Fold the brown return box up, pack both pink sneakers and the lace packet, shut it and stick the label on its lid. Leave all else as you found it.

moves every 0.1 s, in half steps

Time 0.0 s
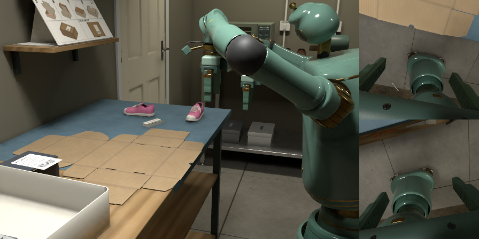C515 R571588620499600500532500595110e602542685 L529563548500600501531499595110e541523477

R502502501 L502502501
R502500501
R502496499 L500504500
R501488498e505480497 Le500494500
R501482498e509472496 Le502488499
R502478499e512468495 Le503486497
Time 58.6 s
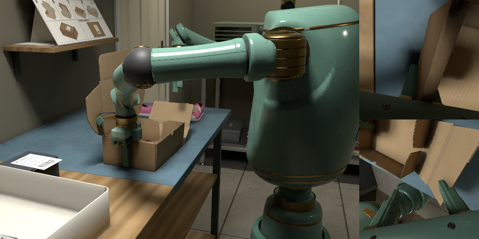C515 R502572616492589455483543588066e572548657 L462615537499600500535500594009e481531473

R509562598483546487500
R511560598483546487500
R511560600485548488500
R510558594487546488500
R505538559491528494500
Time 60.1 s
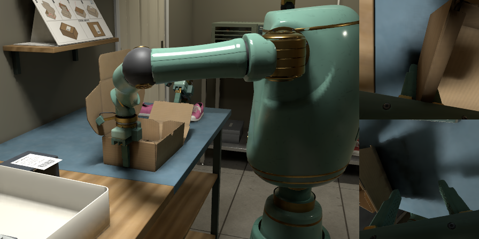C515 R502601638479582446529557577066e585557657 L462615537499600500535500594009e481531473

R482470452
R476434442e479486501
R474432435e471488499
R471448428e464494495
R469472420
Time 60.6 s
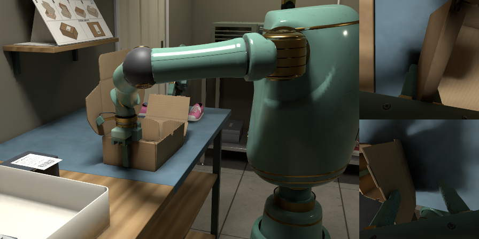C515 R495587621479582447529557577066e579556656 L462615537499600500535500594009e481530473

R467502413
R464530408500500500500
R466542410
R469538420
R473528431
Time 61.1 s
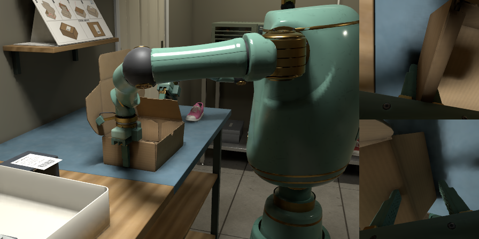C515 R487594599479582447529557577065e567562648 L462615537499600500535500594009e481530473

R475516438
R479510445507500496500
R486510459523500492500e451494475
R492514477534498488500
R496518491537498487500
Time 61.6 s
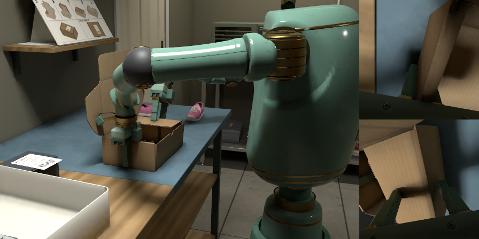C515 R483596588485591461532542585066e556563641 L462615536499600500535500594009e481530473

R498520499537500487500
R499520502537500487500
R499524504537500485500
R500528506537500485500
R501534511532500488500
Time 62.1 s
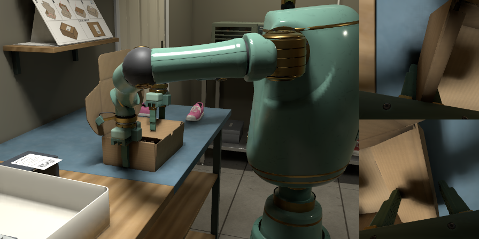C515 R483602589497600492536509593066e544556635 L462615536499600500535500594009e481530473

R504538516523500492500
R506542518514500495500
R509548519
R509540515
R504522509
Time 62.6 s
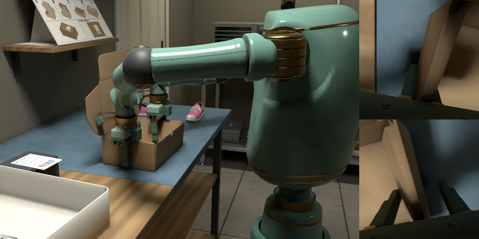C515 R485611593500600500536500593066e544559633 L462615536499600500535500594009e481530473

hold
hold
R499500502500500500460
R501498504500500500460
R501498504500500500460
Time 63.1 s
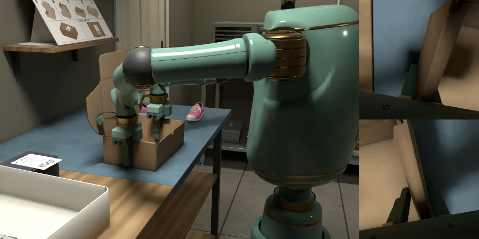C515 R485611592500600499536501593029e544559633 L462615537500600501536499593009e481531473

R501502511502500499469
hold
R500504506
hold
hold
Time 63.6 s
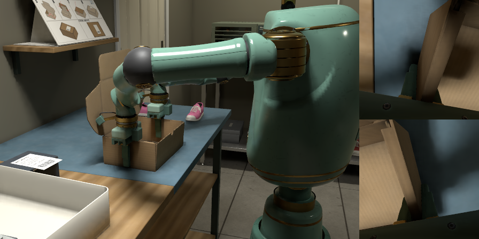C515 R485611594500600499536501593009e545559634 L462615537500600500535500594009e481530473

hold
hold
R500508500502500501497
R499514502
R501526502
R501536502501500498507
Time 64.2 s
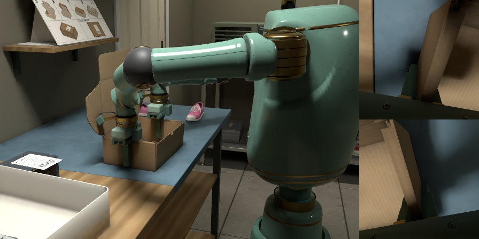C515 R485611594499600500536501593010e545559634 L462615537500600500535500594009e481531474

R502542501501500498500
R500534500
R502530501
R502534501
hold
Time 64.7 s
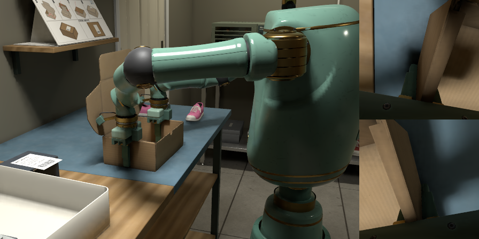C515 R484615594499600500536500593010e545561633 L462615537500600500535500594009e481531474

R504534501
hold
hold
hold
R504518501501500496540 L501510496498500499540
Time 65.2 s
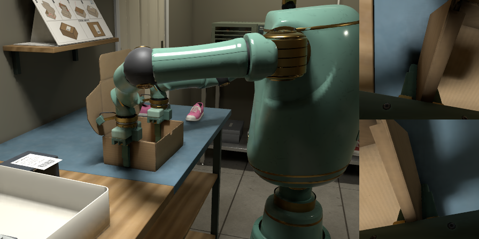C515 R484615594499600500536500593010e545561633 L462615537500600500535500594009e481531474

R504506501e502504501 L501508496498500499540
R502504501e502504499 L501508496501500498539
R501496498 L501500496
R501454498 L499458496
R499404498 L501410496500500500500
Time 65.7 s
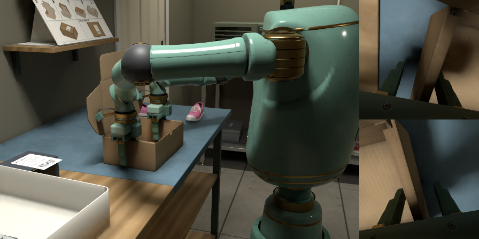C515 R485608594500600501536499593049e545560633 L462609536500600500535500594050e481528472

R501378504500504500500 L503382495499502502500
R507380512500508500500 L506382487500504500500
R518400540500524500500 L511390468500508500500
R531426570500540500500 L519404443499512504500e517426434
R541464594501552498500e560462561 L528428418498516506500
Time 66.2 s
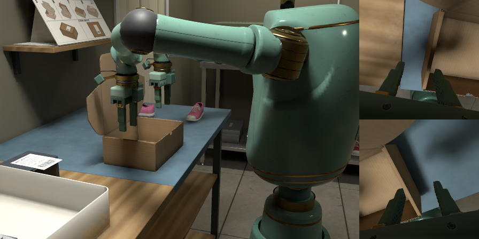C515 R489582604499600501555500584049e546541644 L465580527497600501542501591050e483509461

R547494603499560498500e573482561 L534448401500520506500
R549514606501562498500e580492556 L537466390500524506500
R548516608500562500500 L536472387500524508500
R549518606500560500500 L538474386500524508500
R551518606500560500500 L540476387500524508500
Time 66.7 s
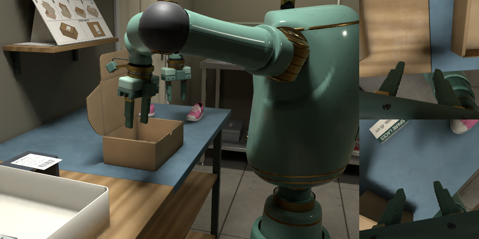C515 R502585632499600500591501542049e567538658 L474571499489599504560503580050e495506430

R549518606502560499500 L538476386498524508500
R548518608502560499500 L536480396498522506500
R549520606500560500500 L524488434499514504500
R549520606500560500500
R546520609502560501500
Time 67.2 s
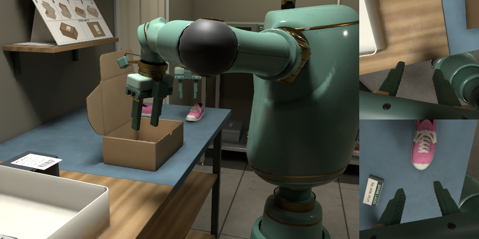C515 R514589661500600500599500487049e585534663 L480567481485599505569506572050e513513409

R543518602502556499500
R529512561500536500500
hold
R500502500
hold
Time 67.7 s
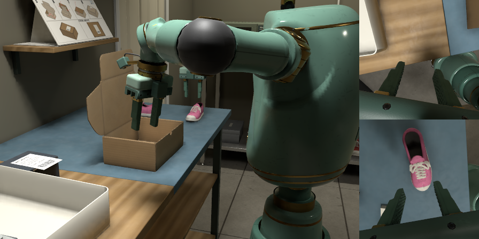C515 R519591672500600500594500466049e591533664 L480567481486599505569507572050e512512410

R501508502502500499540
R510534517502506501500
R517562531500512500500
R516578527
R509580513500504500500
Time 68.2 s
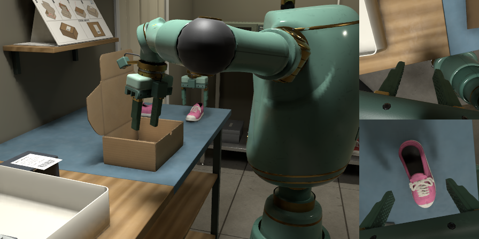C515 R522604677500600500592500461089e591536664 L480567481486599505569507572050e512512410

R503568503
R500550500
R500528500
hold
hold
hold
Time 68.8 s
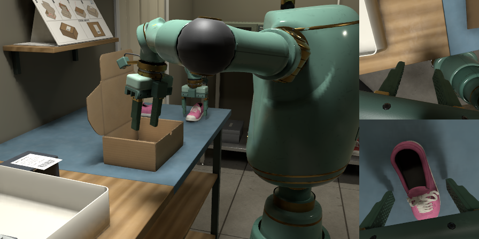C515 R522612677500600500592500460089e590540663 L480567481486599505569507572050e512512410

R500502500500500500460
R500502500500500500460
R500502500500500500460
R502500501500500500460
R502502501500500500460
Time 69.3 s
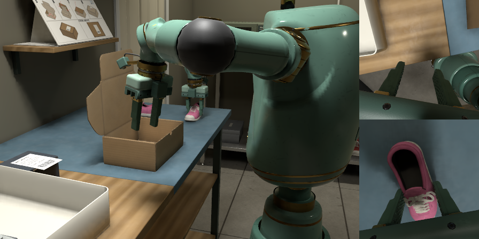C515 R522612677500600500592500460049e590540663 L480567481486599505569507572050e512512410

R501502498500500500490
R501502498500500500490
R500502500500500500490
hold
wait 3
R499448498
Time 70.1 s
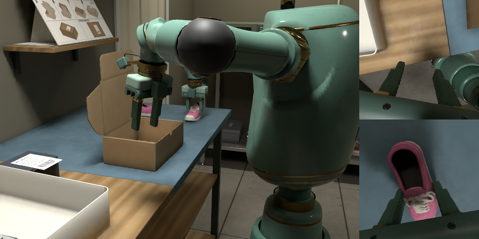C515 R522612677500600500592500460048e590540663 L480567481486599505569507572050e512512410

R495398488500496500500
R484392460500482500500
R471422428500470500500
R458452400498458499500
R454474384498452499500
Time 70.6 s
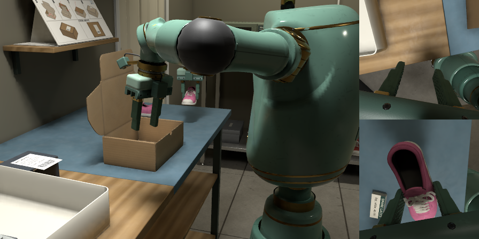C515 R515590661500600500599500484048e588534664 L480567481486599505569507572050e512512410

R455482379500448500500
R458482377500448500500
R456480377498448499500
R455482379498446499500
R453484380498444499500
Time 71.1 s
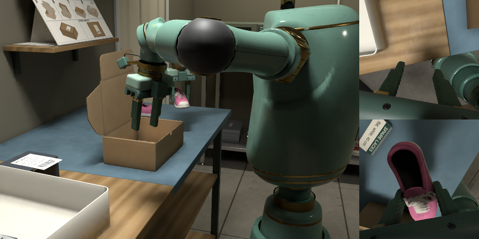C515 R503585628500600500595500532048e570537659 L480567481486599505569507572050e512512410

R451484381500444500500
R447486380500442500500
R442488381500440500500e405508438
R439490385498440499500e406510426
R439492385498438501500e412508419
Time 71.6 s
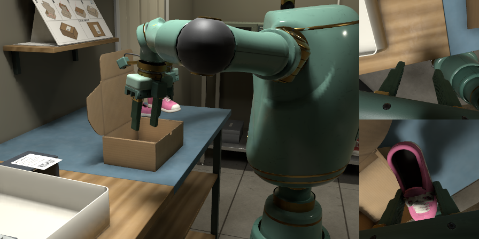C515 R488582597501600500564499576048e545539644 L480567481486599505569507572050e512512410

R437494386499438502500e418506410
R439496395499442502500e427506406
R462496434499464502500
R488498476
hold
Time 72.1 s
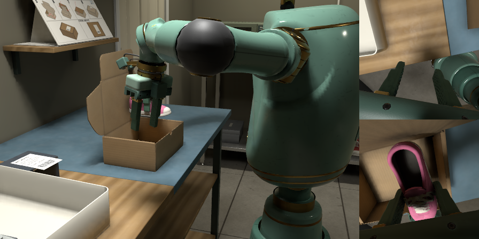C515 R478580579500600501536499593048e531540626 L480567481486599505569507572050e512512410

hold
hold
hold
R505548497
R510592494
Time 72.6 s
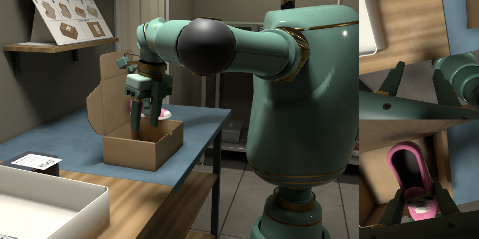C515 R479587579500600501536499593048e531543626 L480567481486599505569507572050e512512410

R508614494e521578485
R501610496
R496600501
R493578504499498502500
R495546503
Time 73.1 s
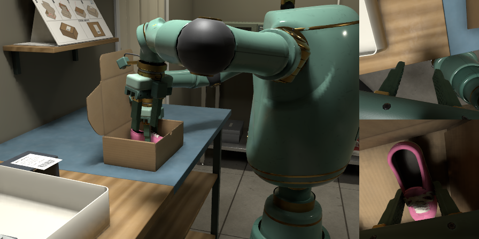C515 R478611579500600501535499594048e536559621 L480567481486599505569507572050e512512410

hold
R500504500
R500502500
R500502500500500500518 L498506501
L484522514502492499500
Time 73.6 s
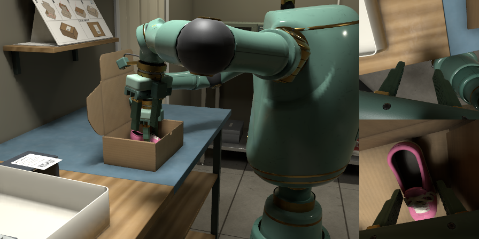C515 R478612579500600501535500594066e536561621 L479568482486599505569506573050e512512410

L470540527505484495500
L462550535508482494500
R500496500 L462548535509482496500
R500458500 L475530522
R500418500 L492512508
